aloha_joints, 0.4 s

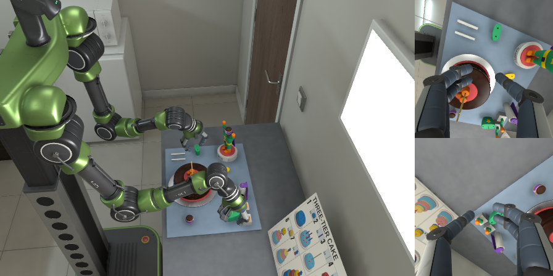R joints -1 13 102 -20 -81 -150, 593 -250 175, 0 1 -100, -85 53 0, 32, tips 0 -25 146, 12 24 147, -12 24 147. L joints -22 -2 121 -29 -85 -153, 474 141 178, 2 14 -99, 97 25 5, 40, tips 0 29 145, 12 -28 146, -12 -28 147. Torso joints 779. Base. Camera 435 -959 1370, 6 69 -72, 100 -9 0
[-0.382, -0.035, 2.109, -0.506, -1.486, -2.664, 0.31, 0.000, 0.029, 0.145, 0.012, -0.028, 0.146, -0.012, -0.028, 0.147, -0.016, 0.236, 1.784, -0.358, -1.412, -2.615, 0.25, 0.000, -0.025, 0.146, 0.012, 0.024, 0.147, -0.012, 0.024, 0.147, 0.779, 0.000, 0.000, 0.000]

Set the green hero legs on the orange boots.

[-0.124, -0.151, 1.982, -0.377, -1.093, -2.914, 0.31, 0.000, 0.029, 0.145, 0.012, -0.028, 0.146, -0.012, -0.028, 0.147, -0.016, 0.236, 1.782, -0.359, -1.411, -2.615, 0.25, 0.000, -0.025, 0.145, 0.012, 0.024, 0.147, -0.012, 0.023, 0.146, 0.779, 0.000, 0.000, 0.000]
